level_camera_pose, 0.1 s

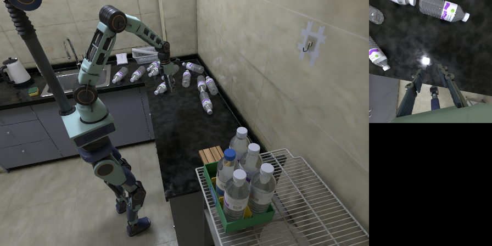R -140 737 1238, 5 100 5, 62 1 -78, 45. Base. Camera 941, -4 65 76, 100 6 0
R465684559505600505562501422045 B500500500

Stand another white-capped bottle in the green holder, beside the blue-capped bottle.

R458688571503600505569501427045
